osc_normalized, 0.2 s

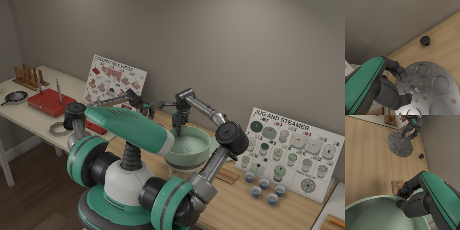R 482 96 227, -15 -19 -97, 60 76 -24, 0, tips 15 40 123, 24 51 125, 7 52 125, -10 43 56, -22 42 51. L 656 429 75, 0 -1 -100, -99 -15 0, 37, tips 15 -21 125, 24 -72 126, 6 -73 126, -10 -40 66, -21 -39 60. Base. Camera -666 -752 1234, 67 51 -54, 60 -80 -2

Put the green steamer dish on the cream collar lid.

[-0.003, -0.002, -0.054, 0.000, 0.000, 0.000, 1.00, 0.000, 0.000, 0.000, 0.000, 0.000, 0.000, 0.000, 0.000, 0.000, 0.000, 0.000, 0.000, 0.000, 0.000, 0.000, 0.000, 0.000, 0.000, 0.000, 0.000, 0.000, 0.24, 0.000, 0.000, 0.000, 0.000, 0.000, 0.000, 0.000, 0.000, 0.000, 0.000, 0.000, 0.000, 0.000, 0.000, 0.000, 0.000, 0.000, 0.000]
